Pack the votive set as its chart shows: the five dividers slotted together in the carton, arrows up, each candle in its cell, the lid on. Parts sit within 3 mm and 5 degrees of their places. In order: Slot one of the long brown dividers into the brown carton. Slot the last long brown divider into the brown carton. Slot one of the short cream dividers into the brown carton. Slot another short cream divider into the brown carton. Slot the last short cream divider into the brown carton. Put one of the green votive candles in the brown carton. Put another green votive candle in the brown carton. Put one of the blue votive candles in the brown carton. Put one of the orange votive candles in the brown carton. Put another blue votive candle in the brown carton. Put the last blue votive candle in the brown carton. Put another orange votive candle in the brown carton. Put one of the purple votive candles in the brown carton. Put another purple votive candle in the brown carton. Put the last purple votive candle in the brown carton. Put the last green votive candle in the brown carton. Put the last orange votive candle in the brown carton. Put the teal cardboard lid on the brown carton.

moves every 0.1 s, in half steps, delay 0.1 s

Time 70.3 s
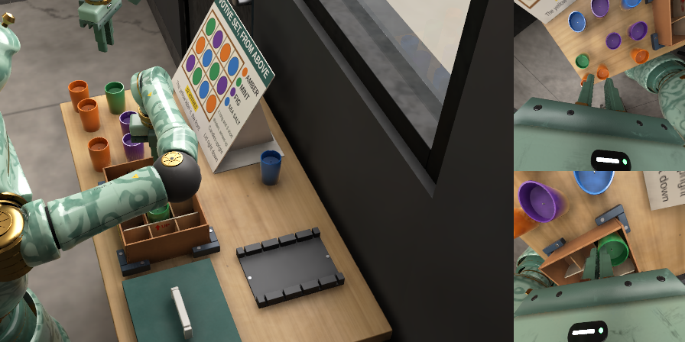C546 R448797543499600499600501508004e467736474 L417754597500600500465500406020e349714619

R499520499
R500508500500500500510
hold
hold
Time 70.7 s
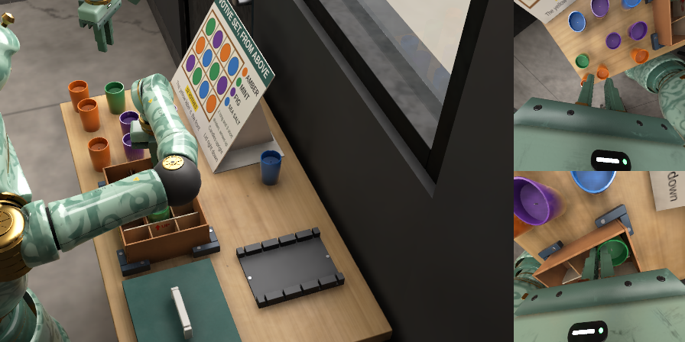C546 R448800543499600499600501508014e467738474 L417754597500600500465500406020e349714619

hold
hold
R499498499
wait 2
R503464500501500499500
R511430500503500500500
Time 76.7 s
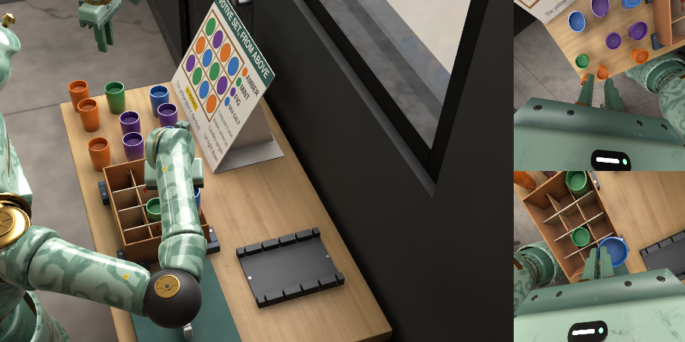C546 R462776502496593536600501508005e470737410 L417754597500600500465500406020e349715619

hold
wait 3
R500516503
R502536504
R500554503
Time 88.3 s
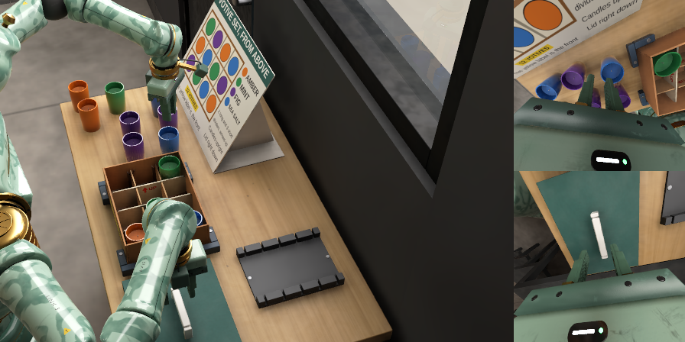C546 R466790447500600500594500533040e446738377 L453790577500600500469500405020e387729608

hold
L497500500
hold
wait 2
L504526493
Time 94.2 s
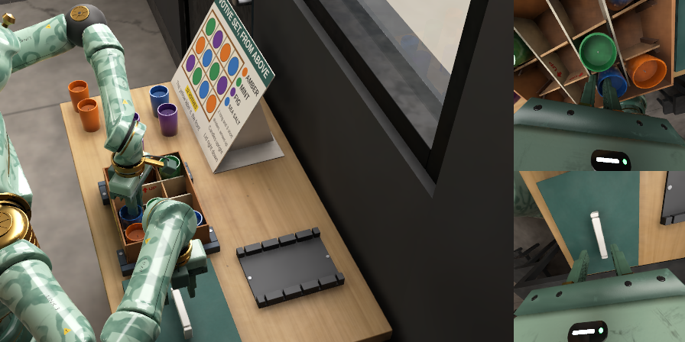C546 R466790447500600500594500533040e446738377 L439800511499600500469499405014e412723575

L498434514
L500434544
L503452578500500500506
L507474597
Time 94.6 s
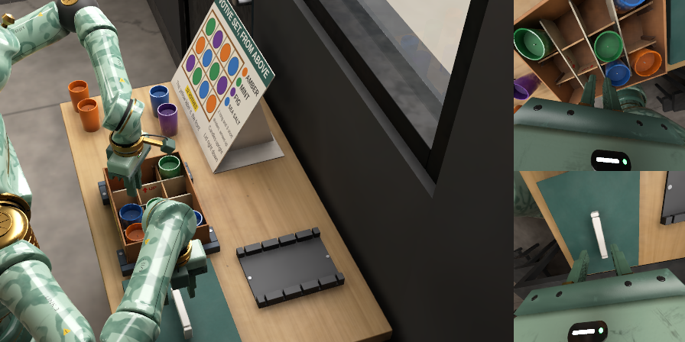C546 R466790447500600500594500533040e446738377 L439788520500600499469499405020e406716583

L505490605
L504500606e452518571
L504500606e449522568
L505500605
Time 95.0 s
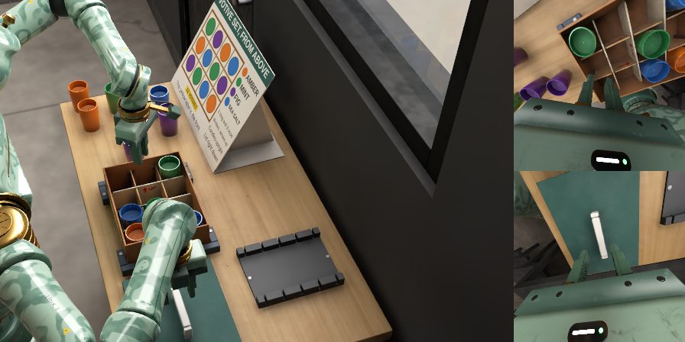C546 R466790447500600500594500533040e446738377 L440787546500600499469499405020e395719599

L505500605
L504500606501500499500
L504498606
L505498605
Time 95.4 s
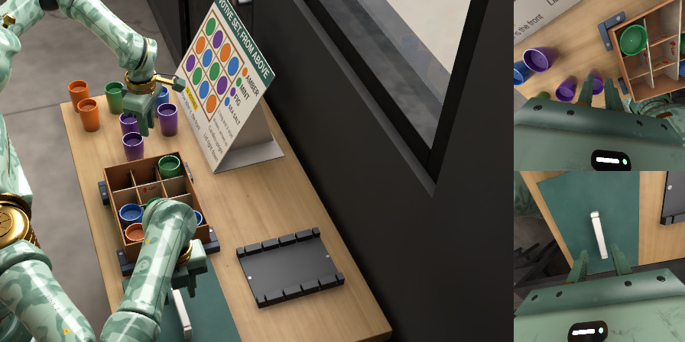C546 R466790447500600500594500533040e446739377 L441787566500600499469499405020e383723610

L505500605
L505500605
L505498605
L507500606
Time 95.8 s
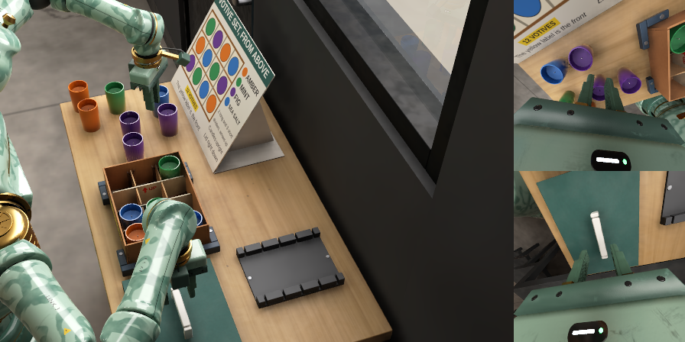C546 R466790447500600500594500533040e446739377 L442787589500600499469499405020e375726615

L507500603
L507502597
L505506585501500499500
L503512561
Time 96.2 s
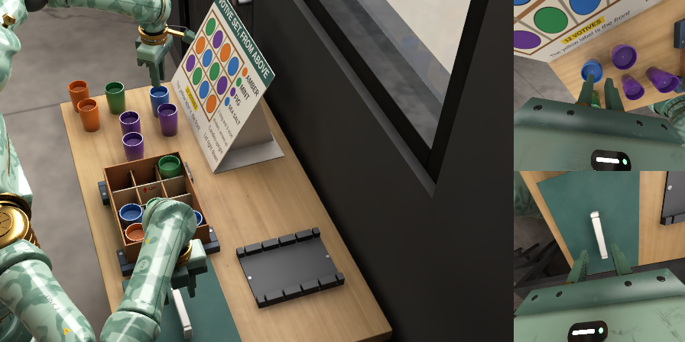C546 R466790447500600500594500533040e446739377 L444788610500600499469499405020e371730617

L502516535
L502510516
hold
hold
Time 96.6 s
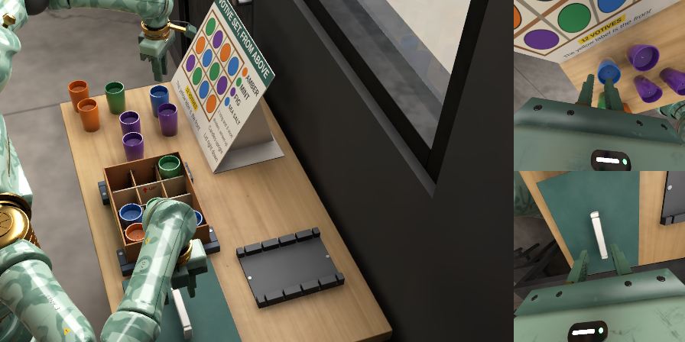C546 R466790447500600500594500533040e446739377 L444790615500600500469500405020e371732617

hold
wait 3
L500528500
L503554500
L501556501
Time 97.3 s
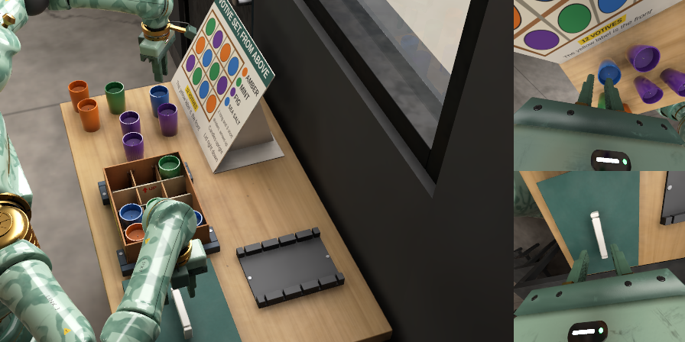C546 R466790447500600500594500533040e446739377 L444794615500600500469500405020e372735617

L500540500
L499520499
hold
L499500499
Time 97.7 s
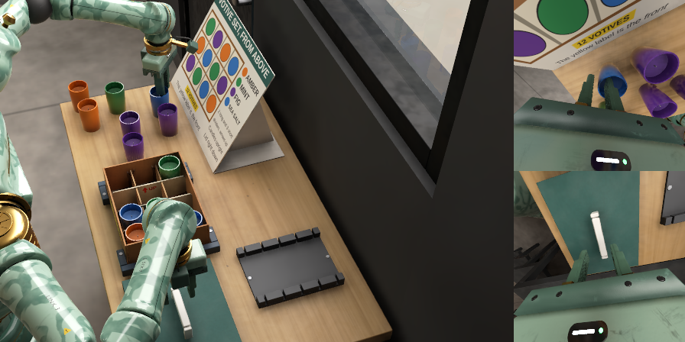C546 R466790447500600500594500533040e446739377 L444802615500600500469500405020e372738617

L497500500500500500480
hold
hold
hold
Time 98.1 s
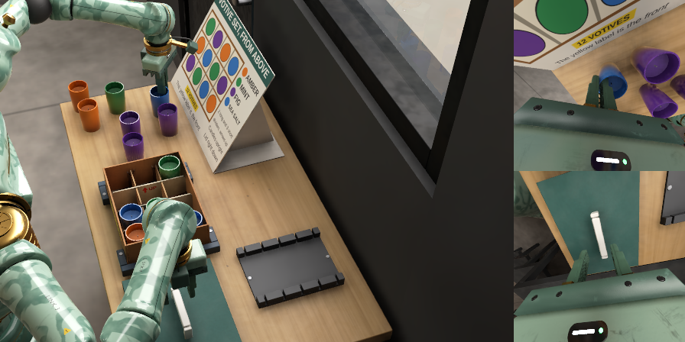C546 R466790447500600500594500533040e446739377 L444802616500600500469500405004e372738618

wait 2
L499464499
L499430499
L499406499
L500402494e498446493
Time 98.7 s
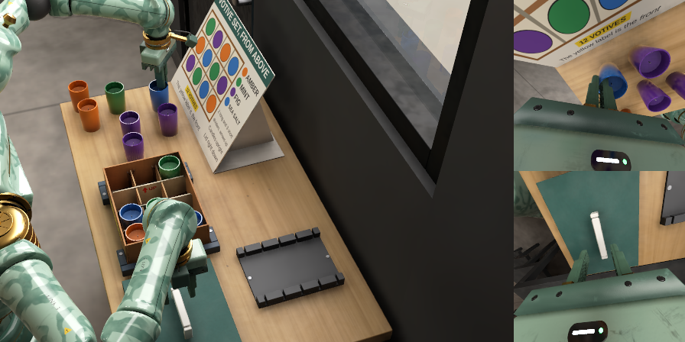C546 R466790447500600500594500533040e446739377 L444790615500600500469500405004e371732618

L501412470
L501430441
L502458416
L503480404
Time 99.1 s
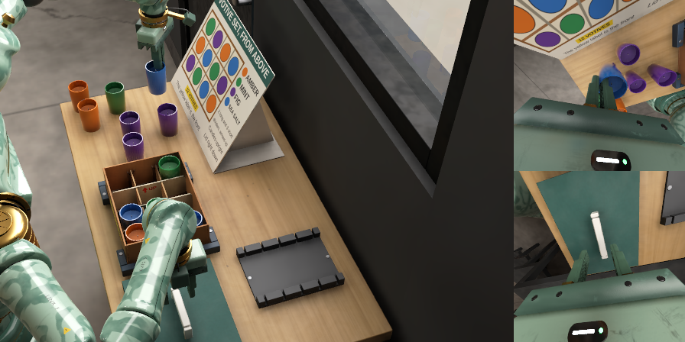C546 R466790447500600500594500533040e446738377 L445776607501600500469500405004e373723615

L503492398
L502496397
L502498397
L502498397
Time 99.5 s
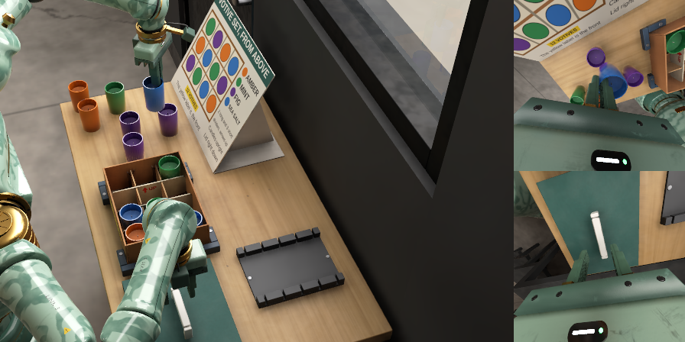C546 R466790447500600500594500533040e446738377 L445774585500600500469501405004e379719611

L502498397499500501500
L503498398
L503498398
L503498398
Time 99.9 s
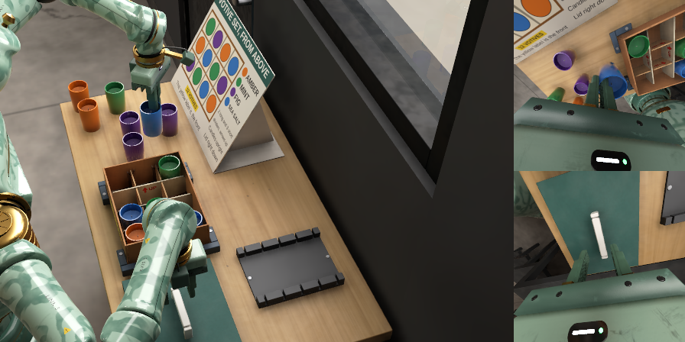C546 R466790447500600500594500533040e446738377 L446775563500600500469500405004e388715603

L503498398
L502498400
L503502407
L502506419
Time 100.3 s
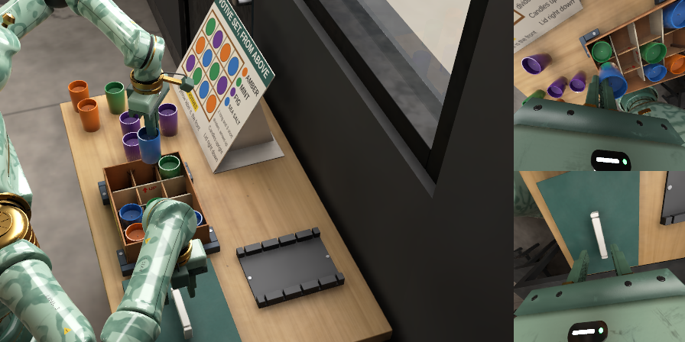C546 R466790447500600500594500533040e446738377 L447775541500600500469500405004e398712591

L501512443
L499516469
L500510489
L500502497
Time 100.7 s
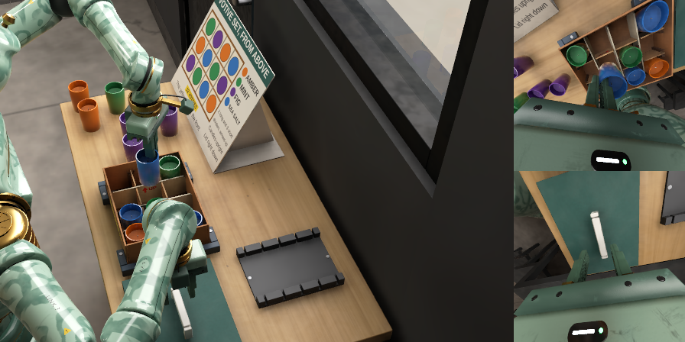C546 R466790447500600500594500533040e446738377 L448778530500600500469500405004e403712586

hold
hold
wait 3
L497518500
L494538500
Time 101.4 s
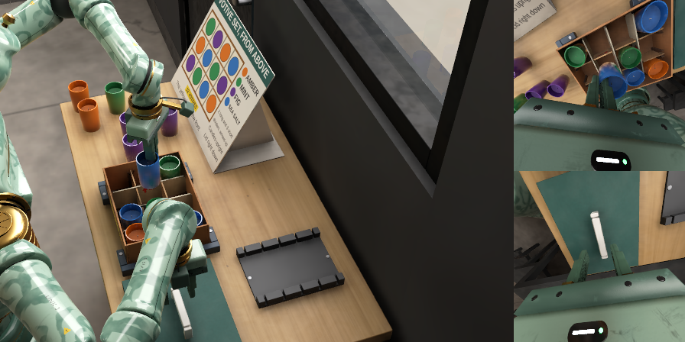C546 R466790447500600500594500533040e446738377 L448778530500600500469500405004e403713586

L497554500
L500562500
L499562499
L497552500500500500500
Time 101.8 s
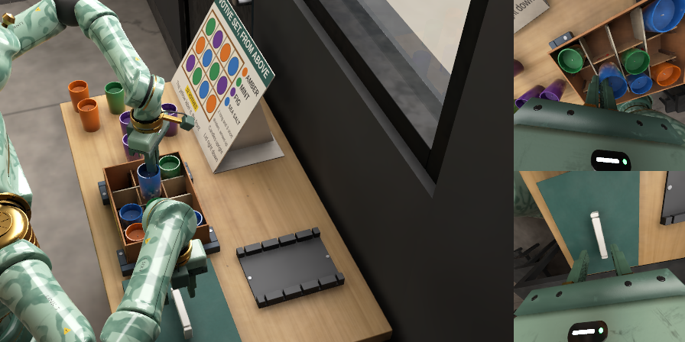C546 R466790447500600500594500533040e446738377 L448791530500600500469500405004e405721587

L499542501
L500532500
L500518500
L499508499500500500510
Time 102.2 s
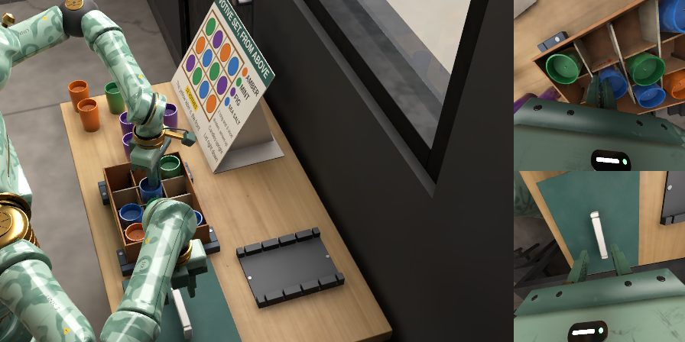C546 R466790447500600500594500533040e446738377 L448800530500600500469500405004e406726587

hold
hold
hold
hold
hold
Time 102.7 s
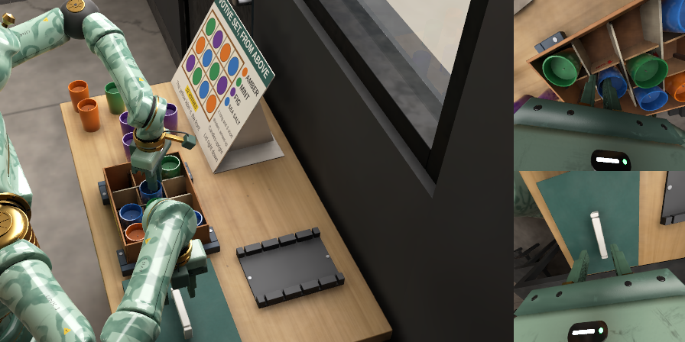C546 R466790447500600500594500533040e446738377 L448801530500600500469500405014e407726587

L496464504
L490432513
L474432539
L458452565500500500506
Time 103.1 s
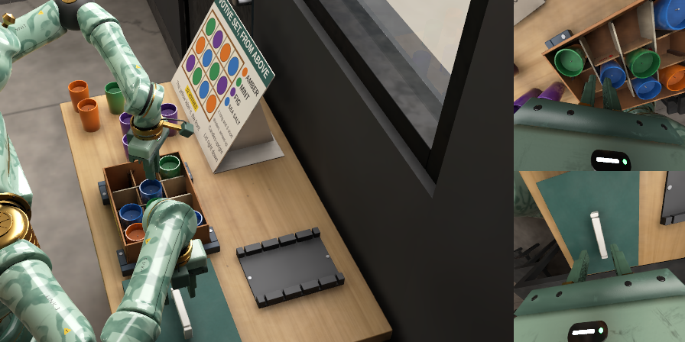C546 R466790447500600500594500533040e446738377 L444789536500600500469500405014e402719591

L447474582
L444490588
L443498589
L441500591
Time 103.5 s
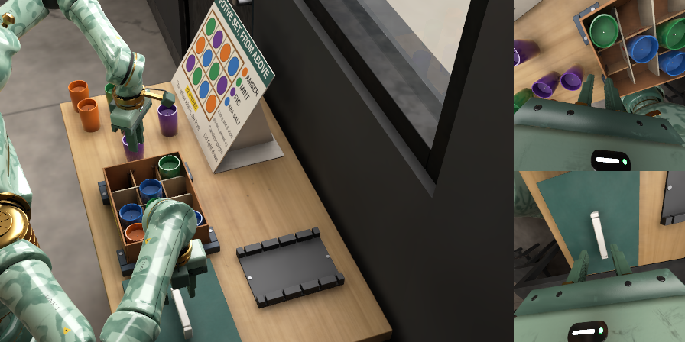C546 R466790447500600500594500533040e446738377 L432787555501600499469500405020e386718606

L441502591
L441502591
L441500591
L441500591
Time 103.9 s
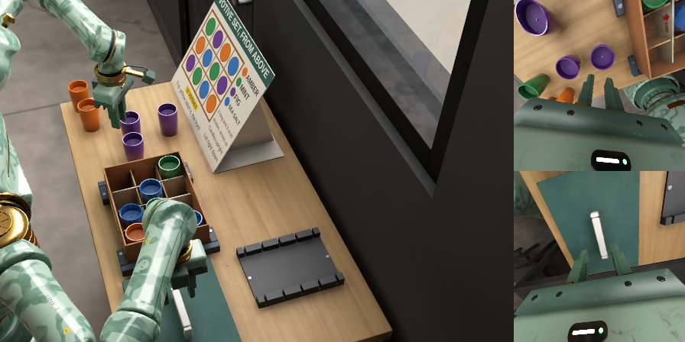C546 R466790447500600500594500533040e446738377 L419787574500600499469500405020e365721618

L443502589
L444502591
L443500592
L441500591500500500500
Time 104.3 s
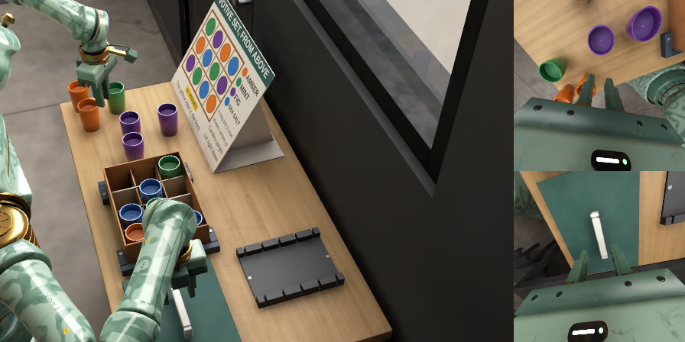C546 R466790447500600500594500533040e446738377 L409787591500600499469499405020e343727623

L441502591
L443502592
L447504585
L452508573
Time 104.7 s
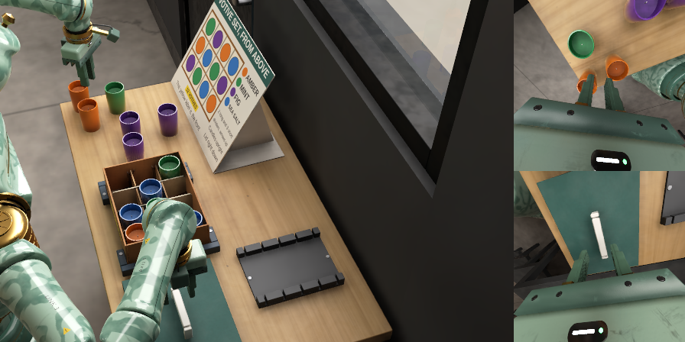C546 R466790447500600500594500533040e446738377 L395787612501600499469499405020e325734622

L466516553
L480520533
L490512516
hold
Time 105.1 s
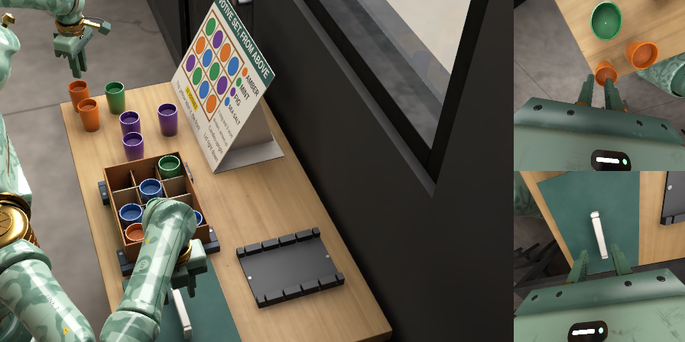C546 R466790447500600500594500533040e446738377 L392790618500600499469499405020e319736621

hold
hold
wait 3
L499528504
L500552508
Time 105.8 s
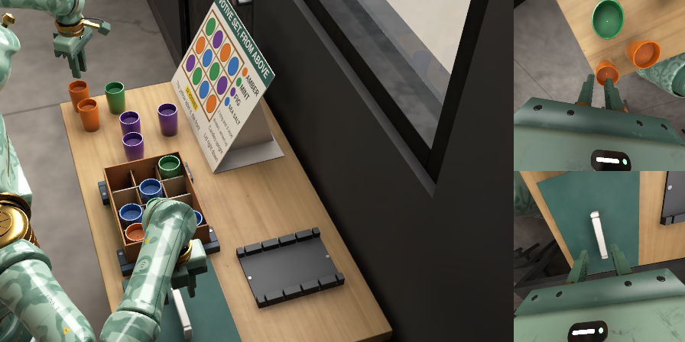C546 R466790447500600500594500533040e446738377 L391793619500600500469500405020e319737621

L500552508
L500538503
L499520499
hold
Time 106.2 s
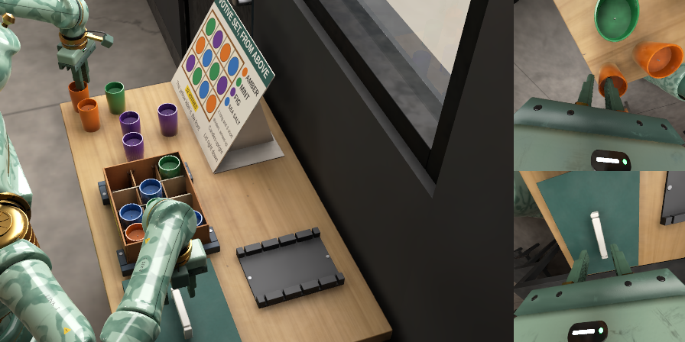C546 R466790447500600500594500533040e446738377 L391802620500600499469499405020e320738621

hold
L500498500501500499480
hold
hold
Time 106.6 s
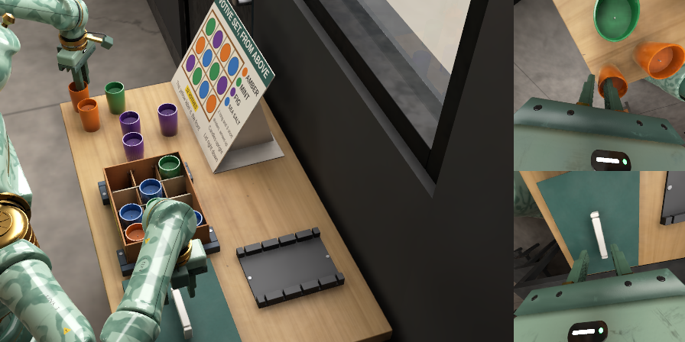C546 R466790447500600500594500533040e446738377 L392802620500600500469500405004e319738621

hold
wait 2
L499466499
L499430499
L499406499
